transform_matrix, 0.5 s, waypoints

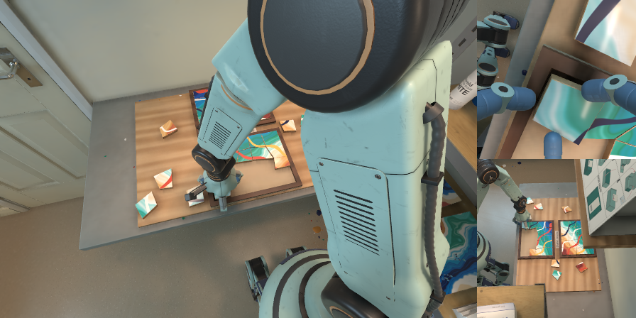R 285 186 43, 2 0 -100, 99 -10 2, 49, tips 0 -29 137, 32 14 140, -32 14 139. Base. Camera 37 195 685, 47 -11 -87, -23 -97 0
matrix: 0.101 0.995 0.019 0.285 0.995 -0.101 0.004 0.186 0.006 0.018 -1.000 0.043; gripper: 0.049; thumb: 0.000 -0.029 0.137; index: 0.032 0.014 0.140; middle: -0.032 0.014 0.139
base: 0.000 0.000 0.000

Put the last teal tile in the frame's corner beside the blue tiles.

matrix: 0.101 0.995 0.019 0.286 0.995 -0.101 0.004 0.190 0.006 0.019 -1.000 0.037; gripper: 0.035; thumb: 0.000 -0.028 0.137; index: 0.021 0.012 0.136; middle: -0.022 0.012 0.136
base: 0.001 0.000 0.000
